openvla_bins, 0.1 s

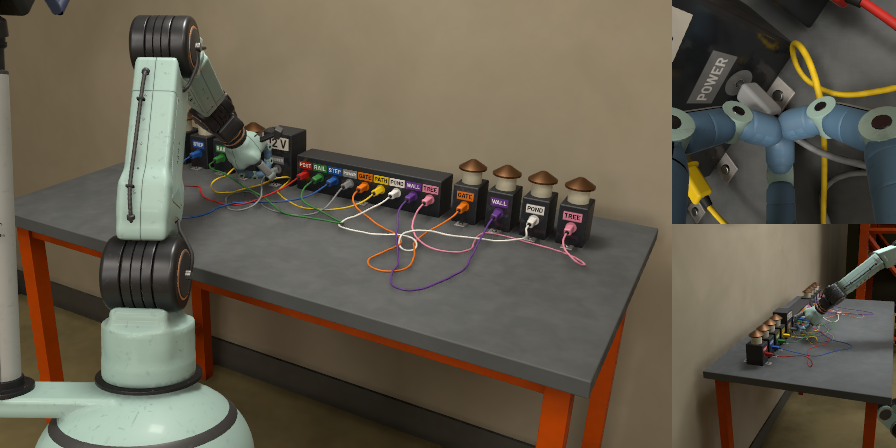R -164 -117 1751, 39 49 78, -32 87 -39, 0, tips 0 -10 131, 8 0 134, -7 1 134. Base. Camera 582, 2 -93 -37

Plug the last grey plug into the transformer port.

129 127 130 128 128 128 23 128 128 128 128 128 128 128 128 128 128 128 128
